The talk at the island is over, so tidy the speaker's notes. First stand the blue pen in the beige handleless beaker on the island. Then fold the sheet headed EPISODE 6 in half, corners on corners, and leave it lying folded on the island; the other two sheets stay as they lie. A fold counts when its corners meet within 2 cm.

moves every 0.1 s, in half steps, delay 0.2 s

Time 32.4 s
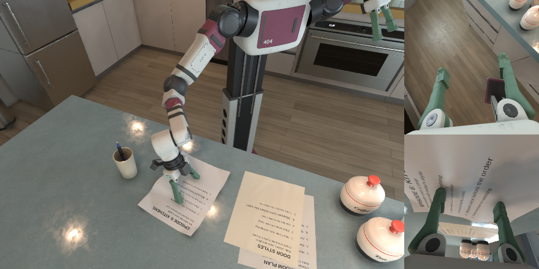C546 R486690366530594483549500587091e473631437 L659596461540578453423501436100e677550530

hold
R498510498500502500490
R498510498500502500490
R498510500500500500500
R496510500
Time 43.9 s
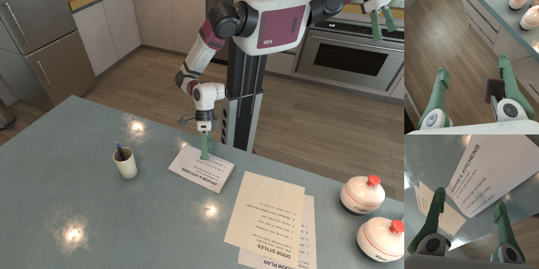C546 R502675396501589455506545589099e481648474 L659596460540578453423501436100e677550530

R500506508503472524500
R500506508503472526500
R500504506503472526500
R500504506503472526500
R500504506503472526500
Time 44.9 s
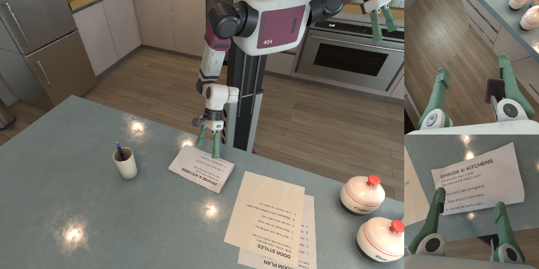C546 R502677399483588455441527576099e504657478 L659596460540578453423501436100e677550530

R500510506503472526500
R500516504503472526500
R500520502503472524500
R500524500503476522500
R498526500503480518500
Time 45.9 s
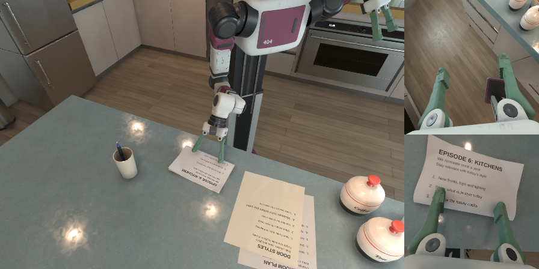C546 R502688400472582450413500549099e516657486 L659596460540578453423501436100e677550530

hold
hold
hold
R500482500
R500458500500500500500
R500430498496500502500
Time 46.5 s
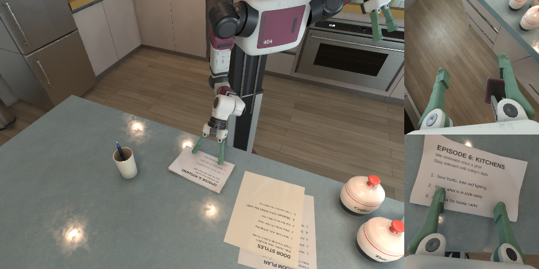C546 R502689401472582450413500549099e516657487 L659596461540578453423501436100e677550530

R500412498492500504500
R500402500490500506500
R498402498488500506500
R498422498490500506500
R498446498494500504500
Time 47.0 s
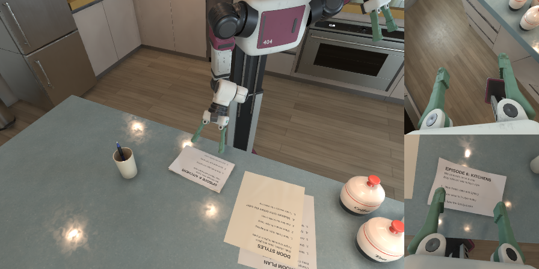C546 R502667400470578445413500548099e519658480 L659596461540578453423501436100e677550530

R498472498496502502500
hold
R500500500
hold
hold
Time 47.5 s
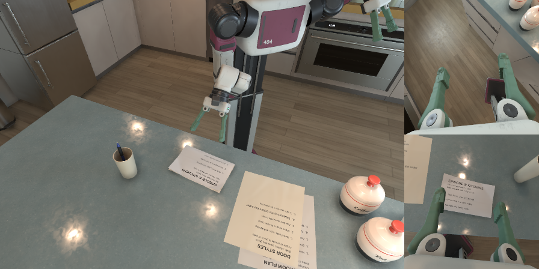C546 R501657400467574442413500549099e521658475 L659596460540578453423501436100e677550530

hold
hold
hold
hold
hold
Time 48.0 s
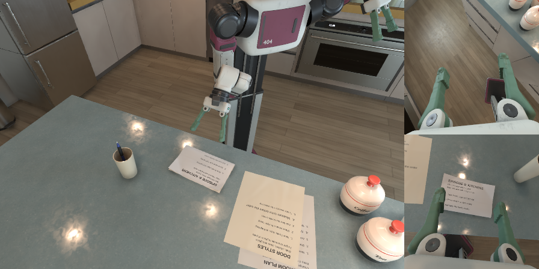C546 R502657400467574441413500549099e521658475 L659596460540578453423501436100e677550530

hold
hold
hold
hold
hold
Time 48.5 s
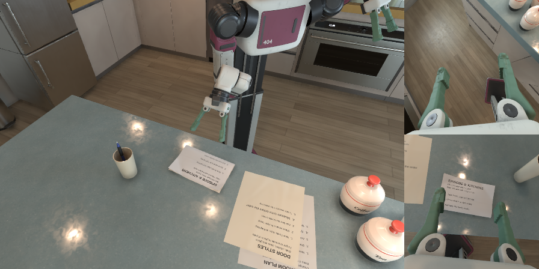C546 R502657400467574441413500549099e521658475 L659596460540578453423501436100e677550530

done
